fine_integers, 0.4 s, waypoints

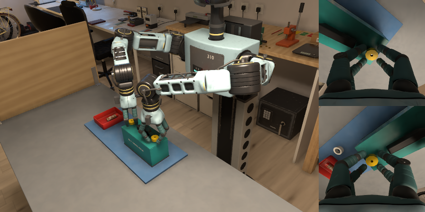R 489 -76 127, 0 0 -100, 51 86 0, 23, tips 19 -19 131, 19 20 131, -19 20 131, -19 -20 131. L 486 81 126, 0 0 -100, -53 85 0, 23, tips 19 19 131, 19 -19 131, -19 -20 131, -19 19 131. Base. Camera 916 725 753, -49 -68 -53, -78 62 -8
48890,-7565,12676,8368,30263,36,2309,1859,-1934,13095,1857,1995,13132,-1857,1984,13115,-1857,-1991,13122,48596,8111,12606,8653,-30185,-19,2251,1857,1928,13131,1857,-1943,13124,-1857,-1983,13139,-1857,1942,13132,0,0,0

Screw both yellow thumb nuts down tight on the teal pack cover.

48903,-7558,12685,-7779,30366,30,2308,1860,-1943,13141,1857,1970,13142,-1857,1997,13120,-1857,-2011,13125,48526,8082,12613,22457,-21912,-19,2322,1861,1923,13134,1857,-1969,13112,-1857,-1999,13131,-1857,1930,13137,12,60,2
